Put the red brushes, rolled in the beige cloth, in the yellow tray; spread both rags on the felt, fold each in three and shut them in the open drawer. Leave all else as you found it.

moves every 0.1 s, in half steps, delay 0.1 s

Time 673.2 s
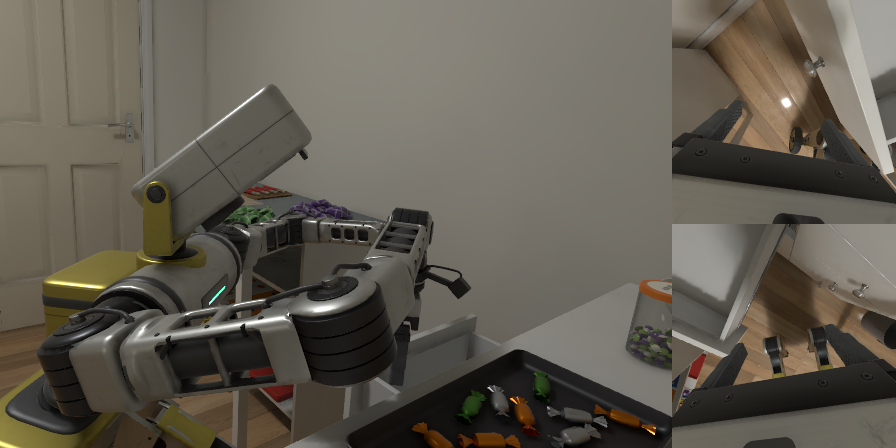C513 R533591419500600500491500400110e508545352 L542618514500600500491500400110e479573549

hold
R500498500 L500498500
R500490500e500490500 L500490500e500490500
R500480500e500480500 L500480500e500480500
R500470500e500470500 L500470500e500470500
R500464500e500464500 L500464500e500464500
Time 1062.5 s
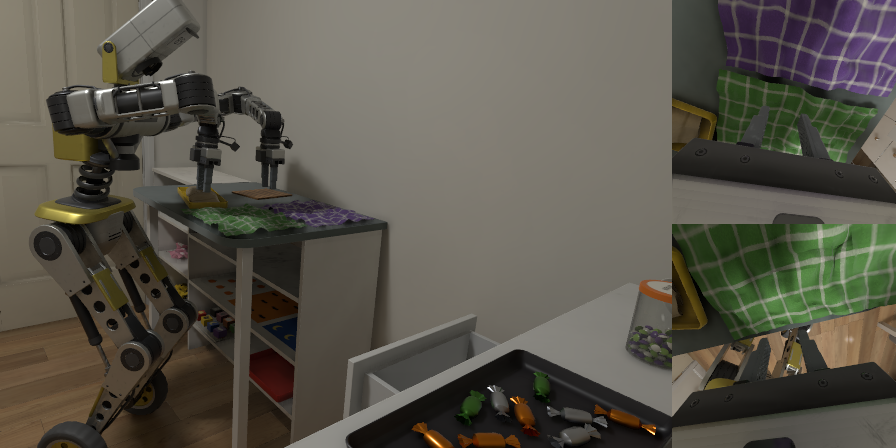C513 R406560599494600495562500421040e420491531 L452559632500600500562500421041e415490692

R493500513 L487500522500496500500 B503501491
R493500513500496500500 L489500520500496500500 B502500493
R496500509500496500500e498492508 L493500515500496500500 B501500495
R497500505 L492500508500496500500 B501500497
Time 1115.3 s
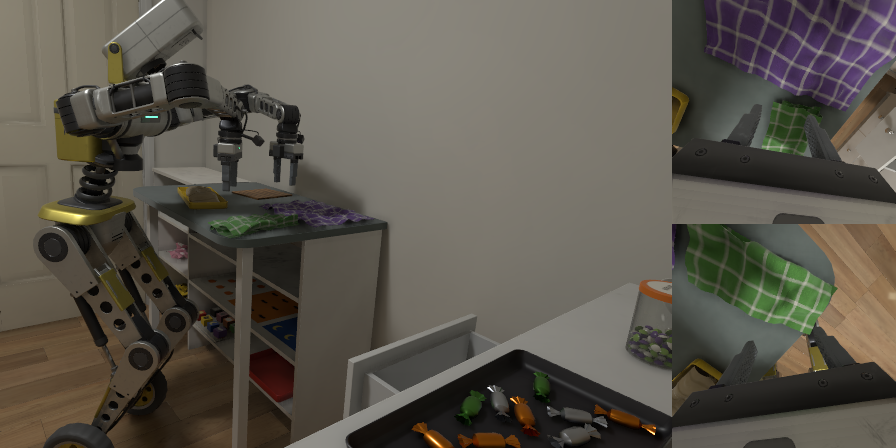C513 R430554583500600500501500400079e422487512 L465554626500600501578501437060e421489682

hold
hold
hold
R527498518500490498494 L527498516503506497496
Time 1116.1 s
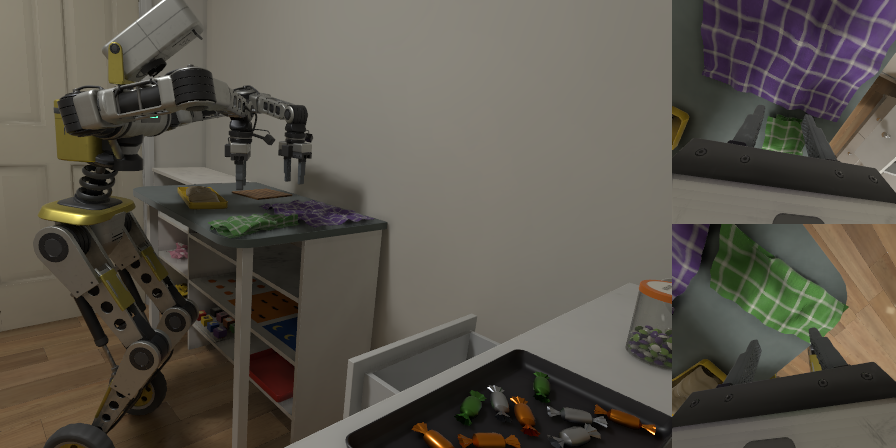C513 R439553589502600502512502401067e424489517 L474553632503600503574500433052e422490681

R564496543504478493493 L567496539508514493497
R564496543504476493500 L568496537506514491500e511500480
R562498544504476493495 L567498539506512491497
R559506548504474491500 L564504535508508492500
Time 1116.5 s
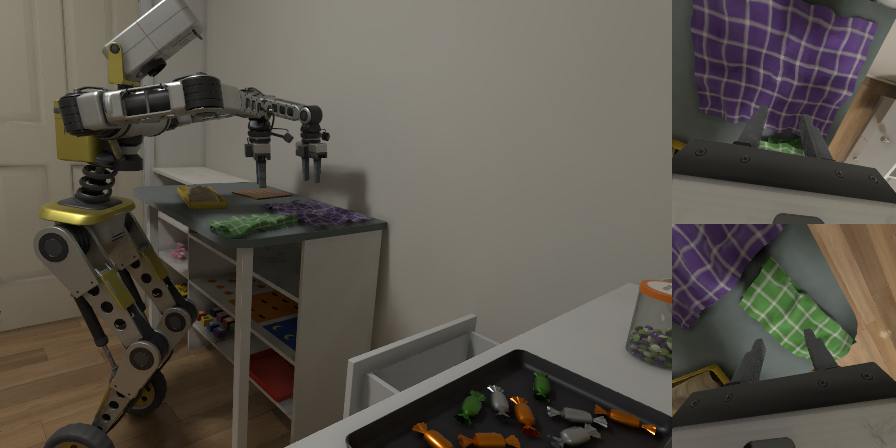C513 R452552598507600505529503404054e426492527 L489553640508599507567500425045e425491677

R560514554503472488494e502514558 L559516529508502490500
R559518558503470486500 L558520527509500488500
R558518560505468485494 L557518529511500488496
R557520558505468485500 L559518527511500488500
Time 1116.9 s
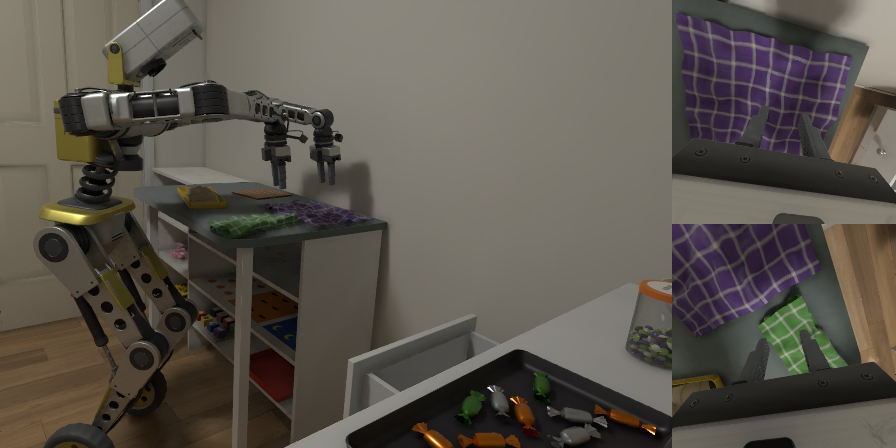C513 R465555609512599509548502412043e427496539 L502555647516598513564500423042e428494671

R554520553503472486500 L554518524508500490500
R533512536502482490500 L533512516506500493500
hold
R502498500 L502498500
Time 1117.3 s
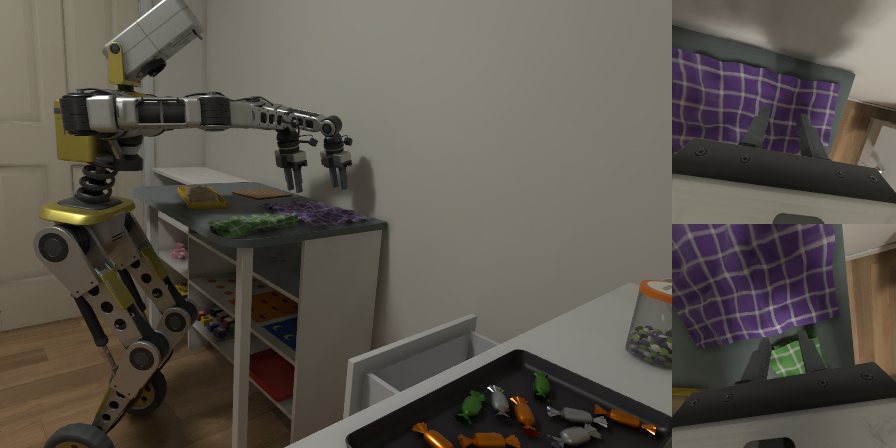C513 R475558620518597515564500423037e426501551 L512558652522596519564501423038e432499664

hold
hold
R506538501502500498500 L507538504
R511574505 L515574505498500500500
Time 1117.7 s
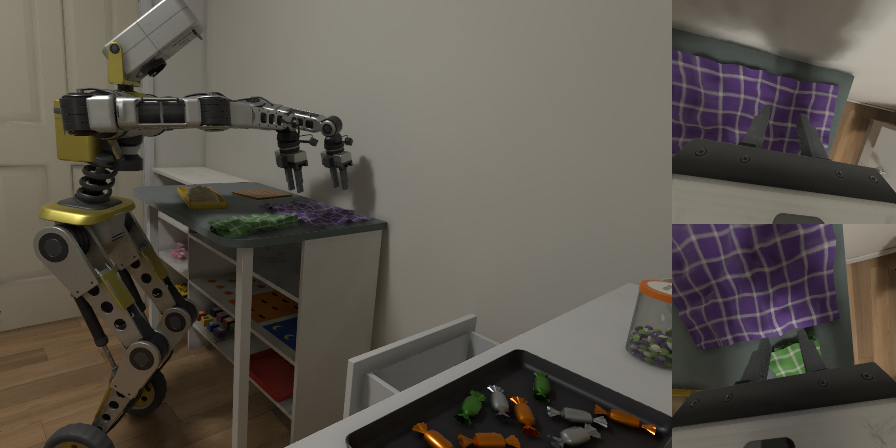C513 R476558620519597515564499423037e426501551 L512558652522596519564500423038e432499664

R513594505504500499500e499550512 L519594508
R513586507505500497500e495546511 L519586508
R511568505e493540515 L515568507500500498500
R509548506e490528518 L511548506
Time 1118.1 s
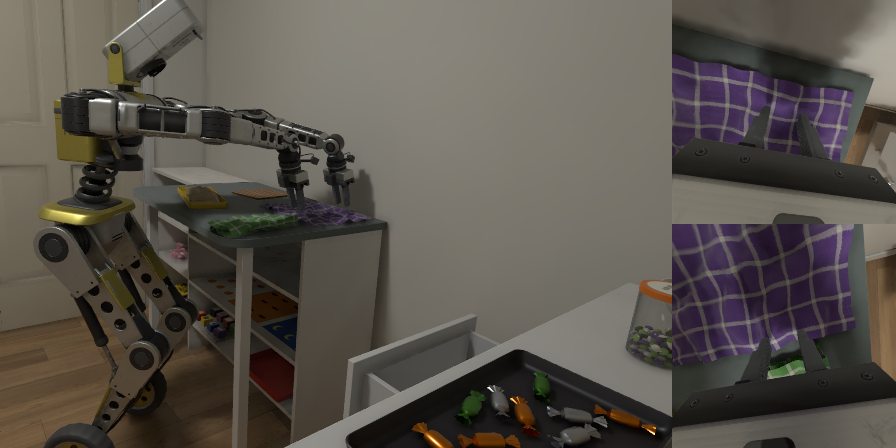C513 R478575621520596518564501423037e425511553 L516575654522596518564500423038e434510657

R505524505 L505524505
hold
hold
hold
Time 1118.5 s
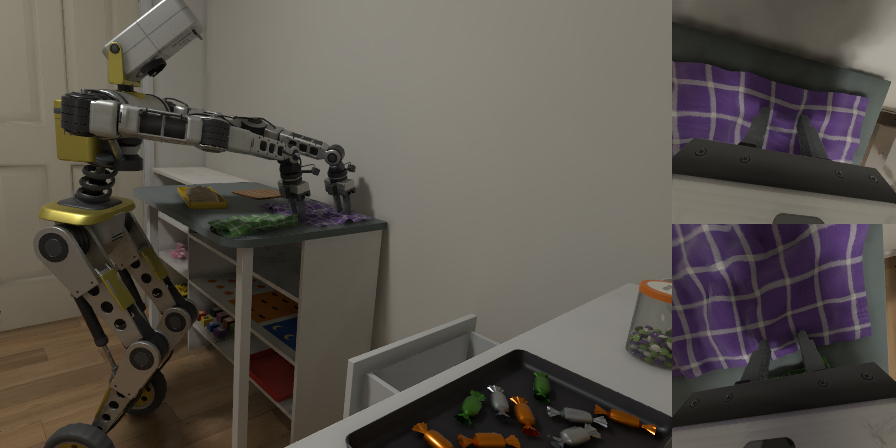C513 R479582622521596518564501423037e424515556 L517582655523596518564499423039e434515652

L502500500
R500502500 L502502500
L500506500
L502506500
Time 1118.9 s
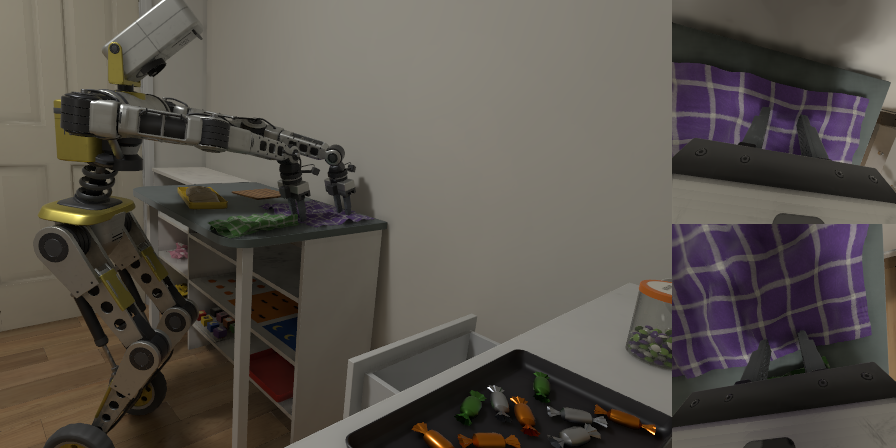C513 R479582622521596518564501423037e424515556 L517582655523596518564499423039e434516651

R502504500 L502508500
hold
R502504502
hold
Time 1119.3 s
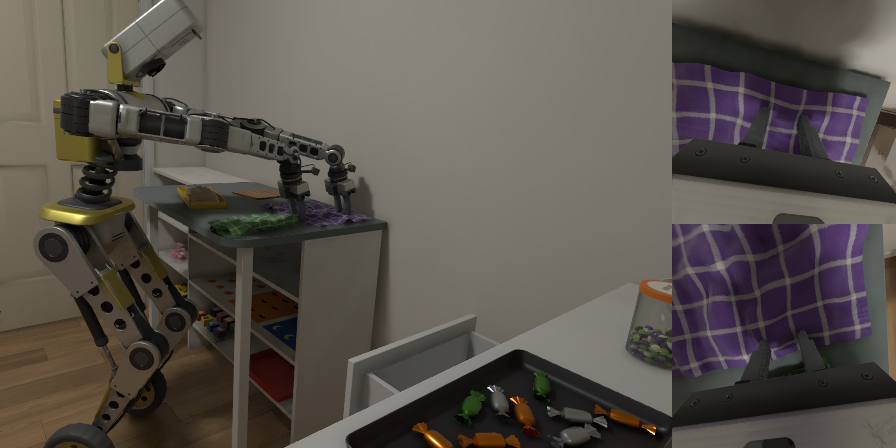C513 R479582622521596518564500423037e424515557 L517582655523596519564500423039e434517650

hold
R502506500500500500490 L500506500500500500490
hold
L502508500
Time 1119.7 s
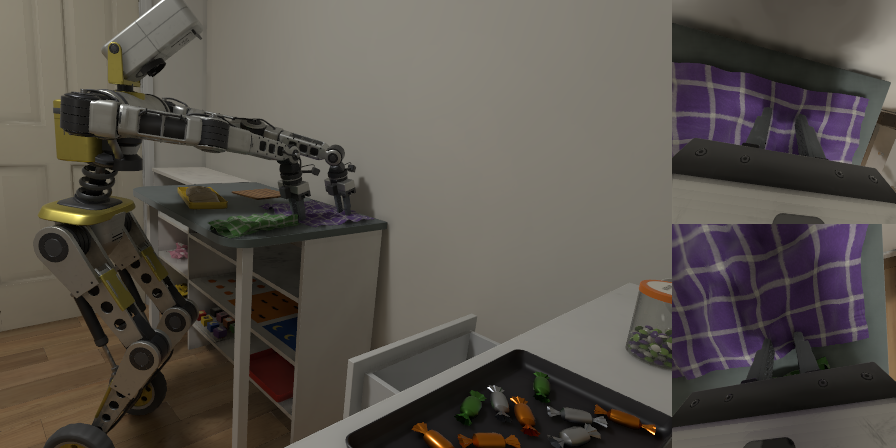C513 R479582622521596518564500423028e424515557 L517582655523596519564500423029e434517650

hold
R500506500500500500490 L500508500500500500490
L500506500
R500506500500500500491 L500506500498500500491
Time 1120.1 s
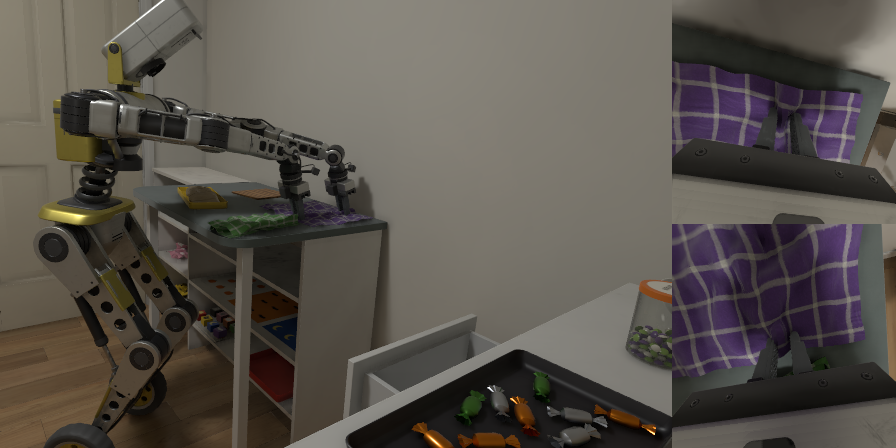C513 R479582622521596518564500423018e424515557 L517582655523595519564500423019e434517650

L500508500
R500508500 L500508500500500502497
hold
L500506500500500500505
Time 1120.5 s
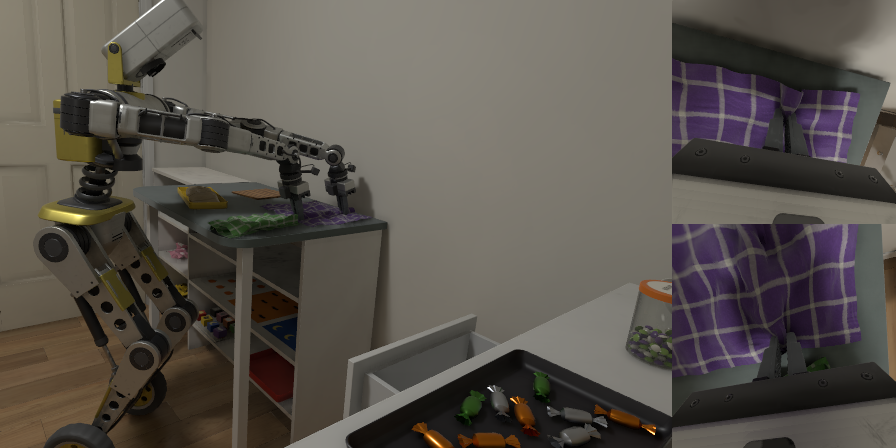C513 R479582622522596518564500423010e424515557 L517582655523596518564499423005e434517650

R500506500
L500508500
hold
R500508500 L500508500500500502497
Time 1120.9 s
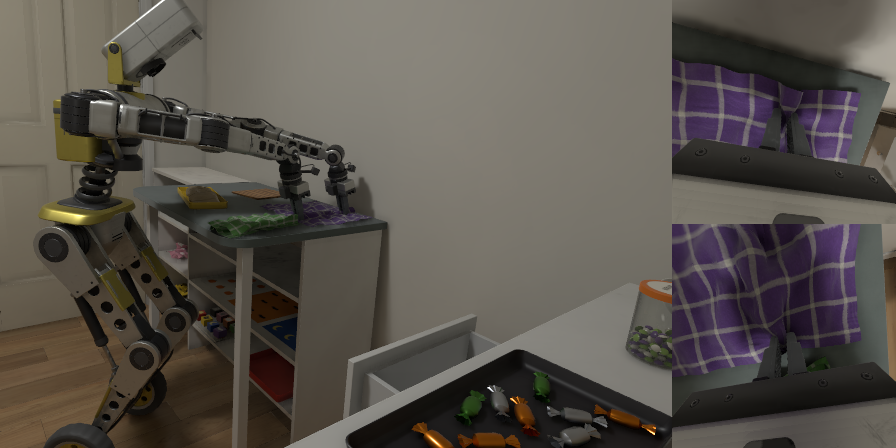C513 R479582622522596518564500423009e424515556 L517582655523596518564499423010e434516651

L500508500500500502495
L500510500500500500505
hold
hold
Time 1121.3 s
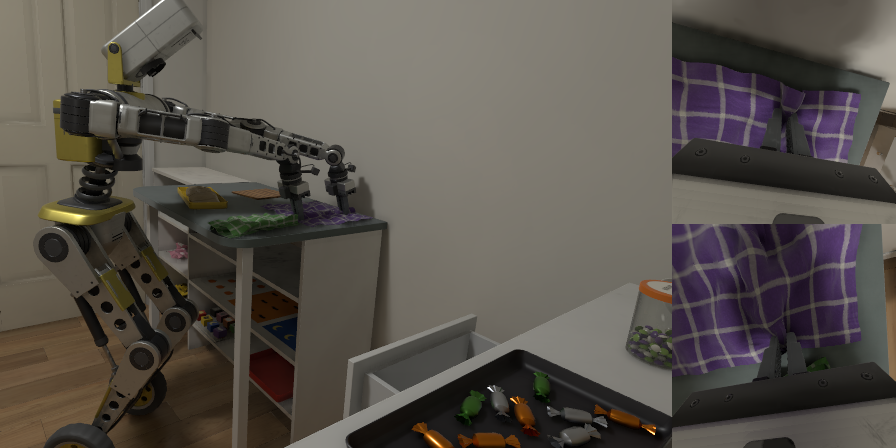C513 R479582622522596518564500423010e424515557 L517582655523596518564499423009e434517650

hold
R500506500500500502495 L500510502500500502495
R500508500500500502495
L500508500
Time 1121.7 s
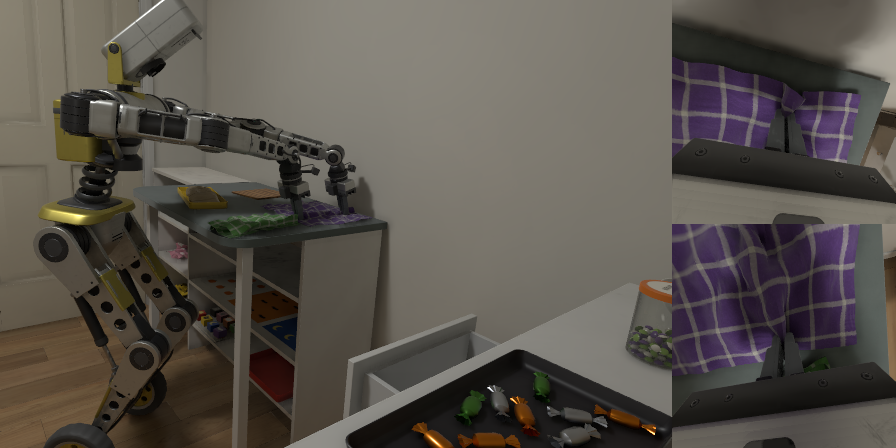C513 R479582622521596518564500423002e424515557 L517582655523596518564499423002e434517649

hold
L500510500
R500506500
hold
hold
